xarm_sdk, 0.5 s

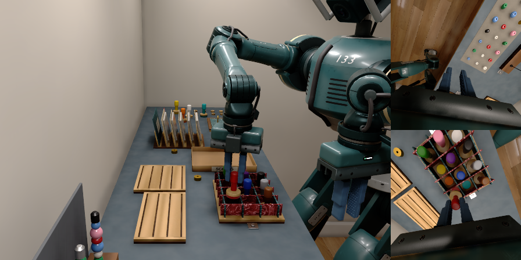R 420 102 104, -1 -1 -100, -82 58 0, 19. L 331 363 152, 1 0 -100, 100 1 1, 20. Base. Camera 738 783 466, -29 -90 -32, -95 30 2
right.set_servo_cartesian([420.3, 102.0, 104.2, -179.8, -0.9, -125.3])
right.set_gripper_position(144)
left.set_servo_cartesian([330.7, 363.1, 152.3, 179.6, 0.1, 90.7])
left.set_gripper_position(155)
base.move(0.0, 0.0, 0.0)

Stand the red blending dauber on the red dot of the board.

right.set_servo_cartesian([420.7, 101.9, 70.1, -179.8, -1.0, -125.3])
right.set_gripper_position(97)
left.set_servo_cartesian([330.6, 363.1, 152.2, 179.6, 0.1, 90.7])
base.move(0.1, 0.2, 0.0)
